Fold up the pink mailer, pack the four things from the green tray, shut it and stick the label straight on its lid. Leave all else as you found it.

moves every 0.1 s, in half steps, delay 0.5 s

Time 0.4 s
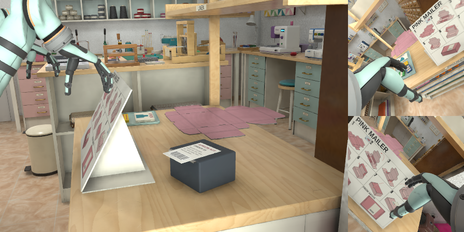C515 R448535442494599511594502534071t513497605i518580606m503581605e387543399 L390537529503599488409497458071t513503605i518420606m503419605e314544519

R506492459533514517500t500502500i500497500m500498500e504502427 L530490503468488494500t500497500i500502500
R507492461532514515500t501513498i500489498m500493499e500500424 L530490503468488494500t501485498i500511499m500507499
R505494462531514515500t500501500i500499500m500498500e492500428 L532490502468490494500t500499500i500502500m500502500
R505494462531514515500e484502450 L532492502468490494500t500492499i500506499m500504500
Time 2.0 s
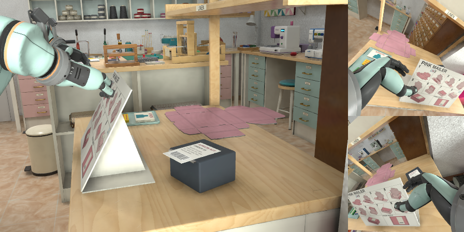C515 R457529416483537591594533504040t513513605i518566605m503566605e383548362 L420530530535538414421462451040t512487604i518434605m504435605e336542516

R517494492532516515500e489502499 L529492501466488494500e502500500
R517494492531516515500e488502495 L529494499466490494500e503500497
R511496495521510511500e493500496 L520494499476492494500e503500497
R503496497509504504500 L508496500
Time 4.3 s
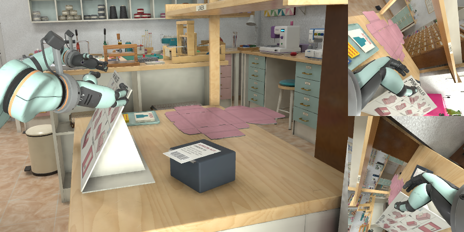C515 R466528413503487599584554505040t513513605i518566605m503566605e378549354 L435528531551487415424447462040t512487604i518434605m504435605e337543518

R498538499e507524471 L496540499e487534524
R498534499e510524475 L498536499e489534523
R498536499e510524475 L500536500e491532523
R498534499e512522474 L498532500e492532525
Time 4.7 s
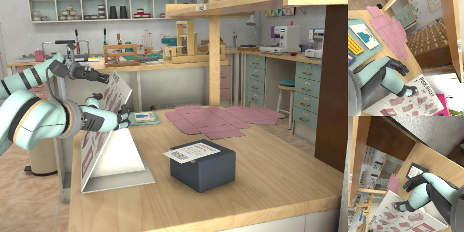C515 R467539413503487599584555505040t513513605i518566605m503566605e379554343 L436539531551487415425446463040t512487604i518434605m504435605e331551525

R498532500e514520472 L498532499e490530525
R498534500e515516469 L498534499e488528528
R498530499e517512467 L498528499e489524532
R498516499501500498500e520504466 L496516499500500498500e490516535
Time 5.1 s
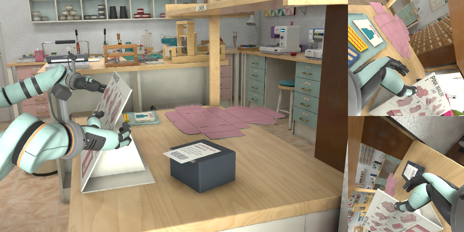C515 R467549413503487599584555505040t513513605i518566605m503566605e381559336 L435549531551487415425446463040t512487604i518434605m504435605e328559531

R498502499e518490473 L496502501e491500529
Re509488487 Le497492513
R496496499
hold
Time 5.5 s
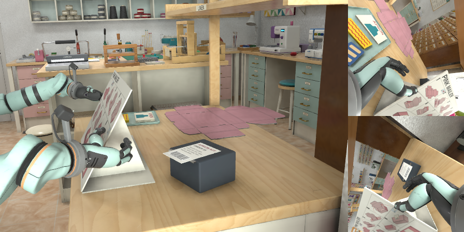C515 R467557413503487599584555505040t513513605i518566605m503566605e384564330 L435557531551487415425446463040t512487604i518434605m504435605e326565537

L500500498
R500500502 L501500496
R495500520 L503500481
R489500540 L509500463
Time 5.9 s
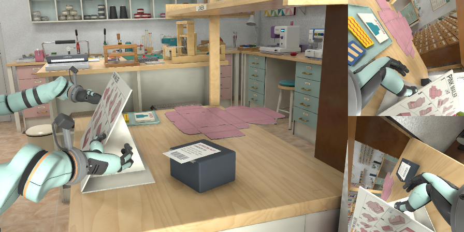C515 R467559413503487599584554505040t513513605i518566605m503566605e387563324 L435559531551487415425446462040t512487604i518434605m504435605e323566543

R487502548 L511502452
R487502548 L511502452
R487500548 L513502452
R487502548 L511502454
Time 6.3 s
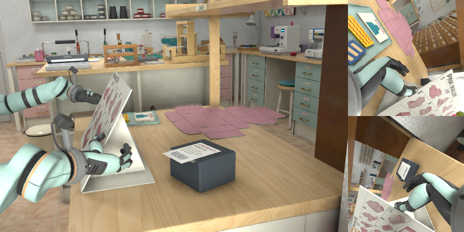C515 R466559413503487599584554505040t513513605i518566605m503566605e387563324 L435559531551487415424446463040t512487604i518434605m504435605e324566542

R491500531 L507500469
R494498510
hold
hold
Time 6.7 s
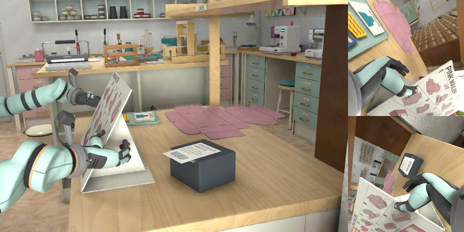C515 R464560423503486599584554505040t513513605i518566605m503566605e388569331 L438560522551487415425446463040t512487604i518434605m504435605e325568541

hold
hold
L498500500
R500500498
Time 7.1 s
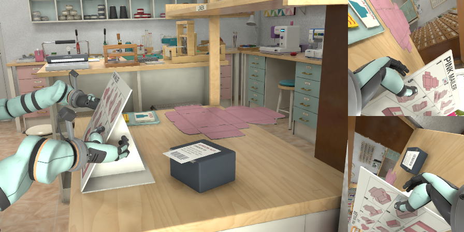C515 R462560430503487599584554505040t513513605i518566605m503566605e388573337 L440560515551487415424446463040t512487604i518434605m504435605e327569539

hold
hold
hold
Rt500505500i500495500m500495500 Lt500495500i500505500m500505500
hold
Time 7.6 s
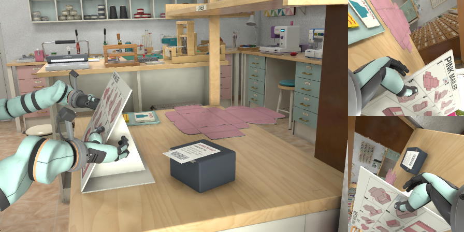C515 R462561430503487599584554505040t513513605i518566605m503566605e388573337 L440561515551487415424446463040t512487604i518434605m504435605e327569539

Rt500505500i500495500m500495500 Li500505500m500505500
Rt500505500i500495500m500495500 Lt500496500i500505500m500505500
Rt500505500i500495500m500495500 Li500505500m500505500
Rt500505500i500494500m500495500 Lt500497500i500505500m500505500
Rt500505500i500494500m500495500 Lt500497500i500505500m500505500
Rt500505500i500494500m500495500 Lt500496500i500505500m500505500
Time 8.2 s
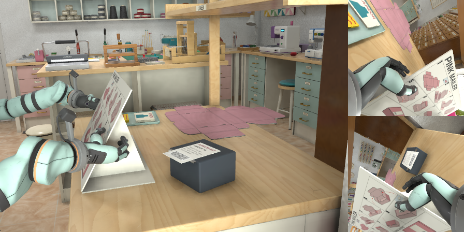C515 R463561430503487599584554505034t513516605i518562605m503562605e388573337 L440561515551487415425446463034t512484604i518438605m504438605e327569539

Rt500500499i500494500m500495500 Lt500496500i500505500m500505500
Ri500494500m500495500 Lt500496500i500505500m500505500
Rt500499500i500494500m500495500 Lt500501500i500505500m500505500
Ri500494500m500494500 Li500505500m500505500
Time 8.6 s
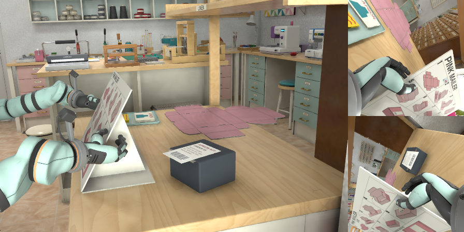C515 R463561430503487599584554505022t513521605i518556606m503557605e388573337 L440561515551487415425446463024t512481604i518444605m504444605e327569539

Ri500494499m500494499 Li500505500m500505500
Rm500494500 Li500506500m500505500
Rt500510498i499494498m500498499 Lt500495499i500503499m500501499
Rt502522493i499488495m500495497 Lt501484496i499509496m500504498
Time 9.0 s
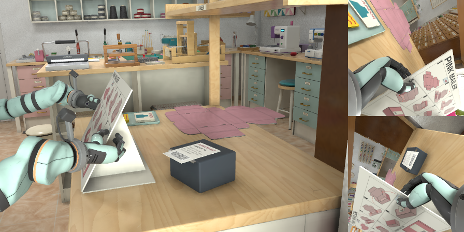C515 R462561430503487599584554505014t513523604i518549606m503551605e388573337 L440561515551487415424446463015t513477604i518449605m504450605e327569539

Rt503532486i498481490m501492494 Lt500495500i500502499m500502500
Rt504531485i497480489m501492495 Lt501494499i500505498m500502500
Rt503531484i494479487m500491495 Lt502482494i499512494m500505498
Rm499492496 Lt504471486i497520489m501508495
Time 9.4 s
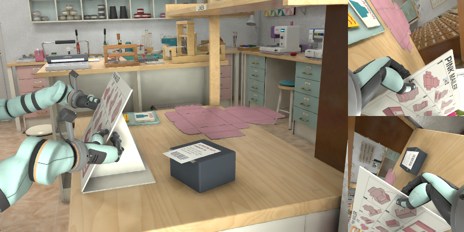C515 R463561430503487599584554505008t513522605i518542605m503544605e388573337 L440561515551487415425446463011t512479604i518455606m504456605e327569539

Ri497478486 Lt504470485i497519488m501508495
Ri497478487m498492496 Lt504470485i497521487m500508496
Lm499508496
hold
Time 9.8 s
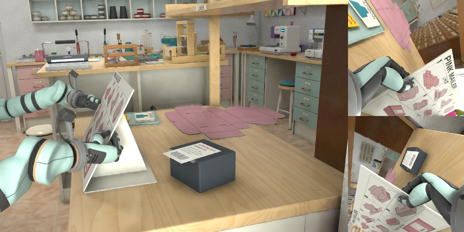C515 R462561430503487599584554505000t514530604i518539604m505540603e388573337 L440561515551487415424446463001t513474604i517461604m504458605e327569539

Lm500508495
R498496500 L500496500
R498492500 L500492500
R498490500 L498490499
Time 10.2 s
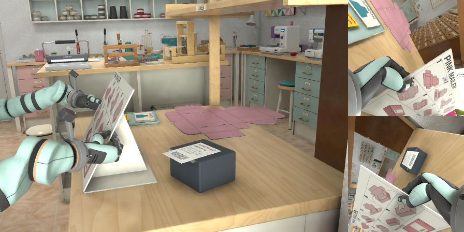C515 R462561430503487599584554505000t513530604i518539604m506540603e388573337 L440561515551487415424446463000t513471603i518462604m504461603e327569539

R498488499 L498488499
R498488499t505531484m499492495 L498488499
hold
hold
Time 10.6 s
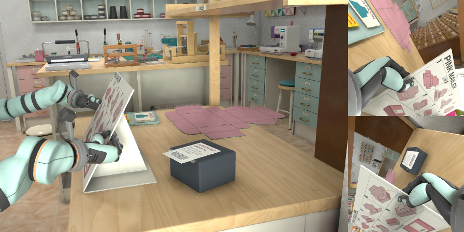C515 R463561430503487599584554505000t513529604i517539604m506540604e388573337 L440561515551487415425446463000t513471603i518462604m504461604e327569539

Rm501493496
hold
hold
hold
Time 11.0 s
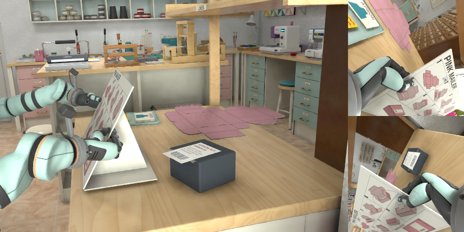C515 R463559430503487599584554505000t513529604i517539604m504540604e389573337 L440559515551487415424446463000t513471603i518462604m504461604e327569540

R496496499 L498494499
hold
R498496500
hold
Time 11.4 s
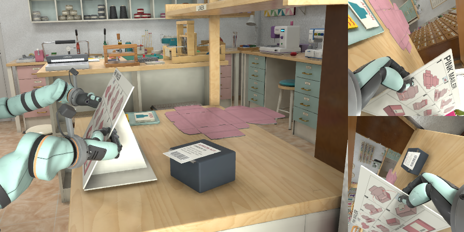C515 R463559430503487599584554505000t513529604i517539604m503540604e389573337 L440559515551487415424446463000t513471603i518462604m504461604e327569540

hold
R498474500 L496476499
R500452502 L494454500
R506446507500496500500 L490444500502496500500e500486516
R510442514500490500500 L482442502501490498500
R512440516500488500500 L480440503500488498500
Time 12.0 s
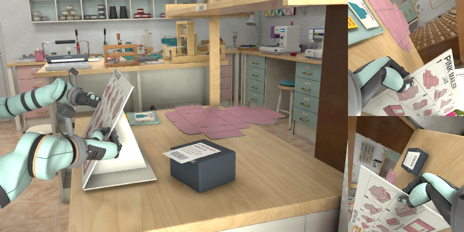C515 R462559430503487599584554505000t513529604i517539604m503540604e389573337 L440559515551487415424446463000t513471603i518462604m504461604e327568540

R513440517500488498500 L478438503500488500500
R513442517500488498500 L476440502500488500500
R512444516500490500500 L478446501500490498500
R507464511500494500500 L486464501500494498500
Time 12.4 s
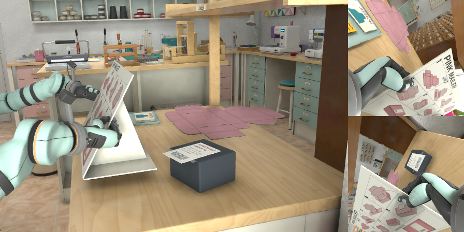C515 R463551430501487599584554506000t513529604i517539604m503540604e394572337 L439551516552487416425446461000t513471603i518462604m504461604e327566543

hold
hold
hold
B501498499
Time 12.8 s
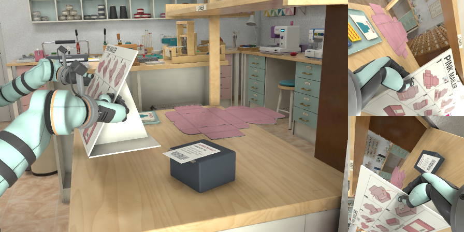C515 R466539434492487599583554514000t513530604i517539604m503540604e407564336 L434538517560488421429446454000t513471603i518462604m504461604e323562547

B504490497
B508480495
B512470492
B515461489
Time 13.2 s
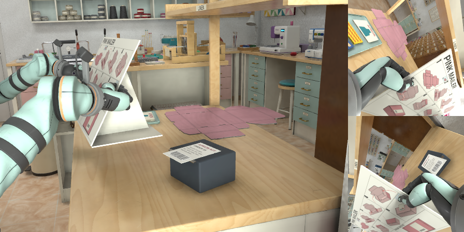C515 R467535436489487599583554516000t513530604i517539604m503540604e411561336 L433534517562487423430447453000t513471603i518462604m504461604e323560548

B518453487
B521447485
B522443484
B523441484
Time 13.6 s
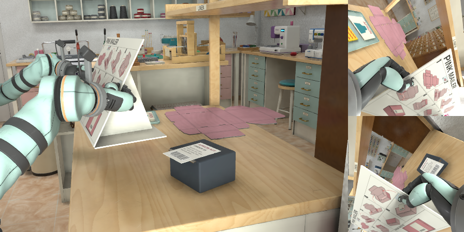C515 R471534430490487599583553515000t513530604i517539604m503540604e414561332 L438534512561486422429447454000t513471603i518462604m504461604e327560544

B523440484
R498496499 B522442484
Rt505530484i497478486m501492495 B521446485
B519451486
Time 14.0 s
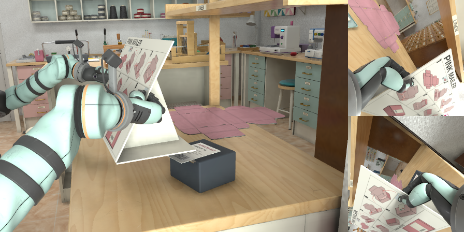C515 R488535407495487599584554512000t513530604i517539604m503540604e425561313 L458534490558487419427447457000t513471603i518462604m504461604e347560529

B516458488
B513467491
B509477494
Rt505530485m499491494 B505487496
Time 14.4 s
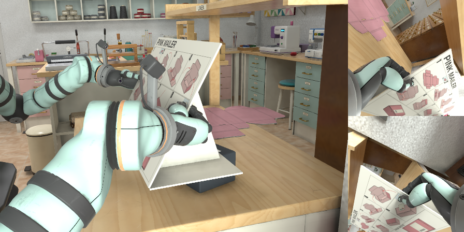C515 R506535378499487599584554508000t513530604i517539604m503540604e439561289 L481534463554487417425447460000t513471603i518462604m504461604e371560508

hold
hold
Rm501492495
hold
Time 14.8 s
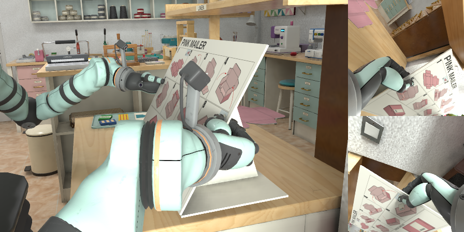C515 R517535359503487599584554505000t513530604i518539604m506540604e448561270 L495534444551487415424447463000t513471603i518462604m504461604e388560491

hold
hold
hold
hold
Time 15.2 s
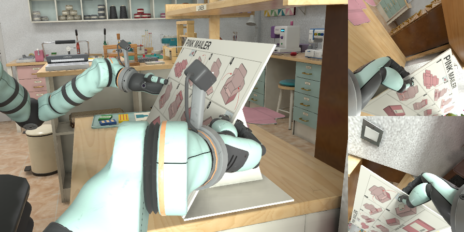C515 R518534357503487599584553504000t513530604i518539604m503540603e449561267 L496534443550487415424447463000t513471603i518462604m504461604e391560489

hold
R498494499 L498494499
Re514508497 Le510508508
Re521516495 L498494499e516516515
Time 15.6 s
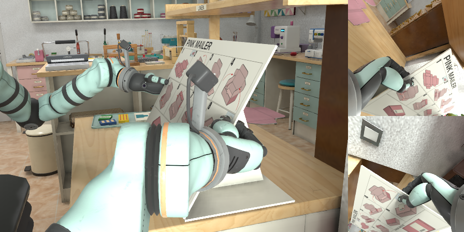C515 R518535357503487599584554504000t513529604i518539604m503540604e449561267 L496534443550487415424447463000t513471603i518462604m504461604e391560489

Re527520493 Le519518518
Re527516493 L500494500e519516518
Re525516494 Le516516517
R496494499e521514495 L496496499e516514513
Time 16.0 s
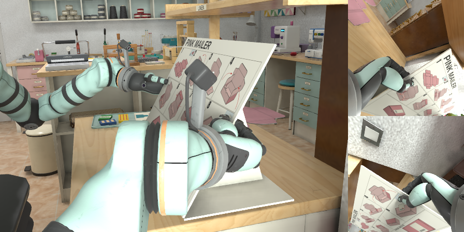C515 R518534357503487599584553504000t513529604i518539604m503540604e449561267 L496534443551487415424447463000t513471603i518462604m504461604e391560489

R496498501e514510499 Le510510508
hold
R498496499
hold
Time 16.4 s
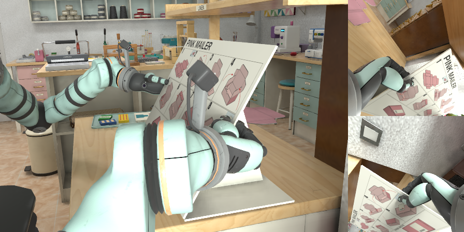C515 R518535357503487599584554504000t513529604i518539604m503540604e454565265 L496534443551487415424447463000t513471603i518462604m504461604e394564492

Lt505470484
R498498500
R503498503 L507498502
R520498514500506500500 L539498515500504500500
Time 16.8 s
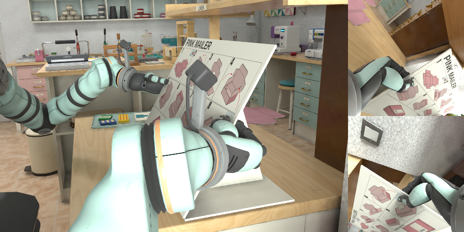C515 R518534357503487599584554504000t513529604i518539604m503540604e457567264 L496534443551487415424447463000t513471603i518462604m504461604e396566495

R537498524500510500500 L568500526502506501500
R546500528500512500500 L582500531502506501500e569484497
R546500528500512500500 L584500531502506501500e574488490
R544498528500512500500 L581498529502506501500e576488483
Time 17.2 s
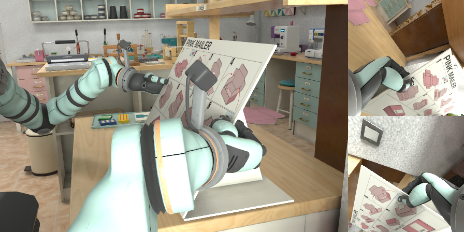C515 R518534357503487599584554504000t513529604i518539604m503540603e456567264 L496534443551487415424447463000t513471603i518462604m504461604e396566494

R544498528500512500500 L581496529502506501500
R545498530500512500500 L581498529502506501500
R545498530500512500500 L581500529502506501500
R545500530500512498500 L583500529503504503500
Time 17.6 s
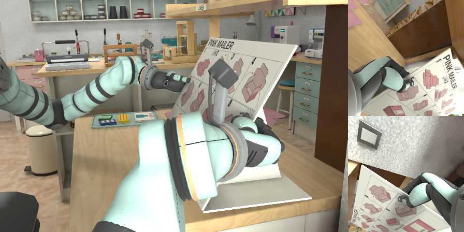C515 R527535362510487599584554499000t513530604i518539604m503540603e462568270 L511535449546488412422447466000t513471603i518462604m504461604e406563495

R544500528500514500500 L583500529503504503500
R544500526500514500500 L579500526502504501500
R541504523500512500500 L570504524502504501500
R534514514 L553514514502502501500
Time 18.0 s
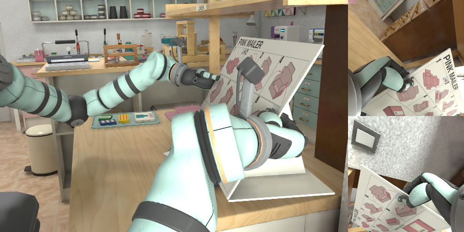C515 R538535368518486597584554492000t513530604i518539604m503539603e469570280 L530535456541490409421446471000t513471603i518461604m504461604e423559491

R526520504i497477485 L534520504
R510512500 L516512500
R500502500
hold
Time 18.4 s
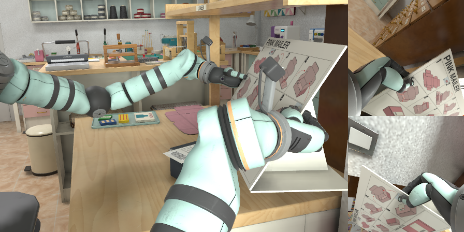C515 R549536374527487595583554484000t513530604i518539604m503539603e475572291 L548536463536491407420445475000t513471603i518461604m504461604e441551483

hold
R506504499 L504504499
R514512499 L512512497
R510524498 L510526498
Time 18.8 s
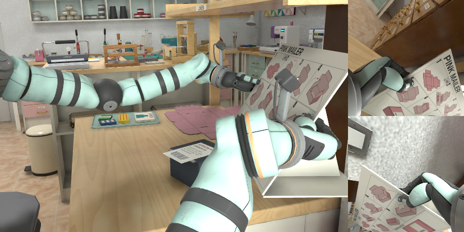C515 R553540376528486595583554483000t513529604i517539604m503539603e476572294 L555540464535492407420445475000t513471603i518461604m504461604e450545477

R501536498 L501536498
R498542499 L496542499
R498544499 L496542499
R498540499 L496540499
